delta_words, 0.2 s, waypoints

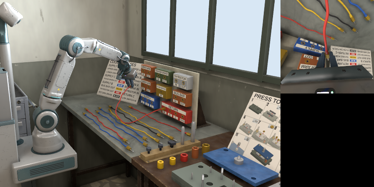R -59 433 1852, 21 85 49, -92 0 39, 14. Base. Camera 611, 0 25 97, 100 0 0

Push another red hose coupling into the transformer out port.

R right 20 up 29 near 44 tipnear 1 cw 8 close 14 B500500500
